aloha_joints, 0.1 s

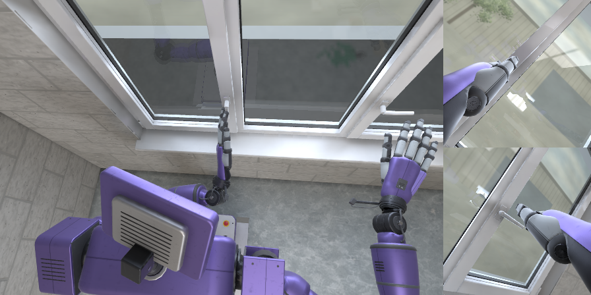R joints 103 126 -104 126 13 -21 75, 555 -885 1126, 67 -19 -72, 66 -29 70, 49, tips 97 182 130, 46 246 176, 8 268 179, -31 254 170, -70 215 149. L joints 34 1 -79 106 -72 -66 153, 613 -275 1109, 58 -80 12, -72 -58 -39, 50, tips 97 -182 131, 48 -246 175, 7 -269 177, -31 -252 172, -68 -211 154. Torso joints 468. Camera 105 -300 2361, 34 12 -93, 9 -99 -9
[0.591, 0.018, -1.381, 1.846, -1.248, -1.155, 2.677, 0.30, 0.097, -0.182, 0.131, 0.048, -0.246, 0.175, 0.007, -0.269, 0.177, -0.031, -0.252, 0.172, -0.068, -0.211, 0.154, 1.795, 2.205, -1.814, 2.202, 0.220, -0.370, 1.307, 0.29, 0.097, 0.182, 0.130, 0.046, 0.246, 0.176, 0.008, 0.268, 0.179, -0.031, 0.254, 0.170, -0.070, 0.215, 0.149, 0.468]

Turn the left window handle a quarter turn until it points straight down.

[0.610, 0.102, -1.387, 1.935, -1.141, -1.090, 2.617, 0.25, 0.097, -0.182, 0.131, 0.043, -0.239, 0.182, 0.009, -0.264, 0.184, -0.030, -0.247, 0.177, -0.069, -0.215, 0.149, 1.702, 2.124, -1.734, 2.167, 0.318, -0.414, 1.288, 0.29, 0.097, 0.182, 0.130, 0.047, 0.251, 0.170, 0.008, 0.268, 0.179, -0.031, 0.254, 0.171, -0.070, 0.215, 0.149, 0.468]
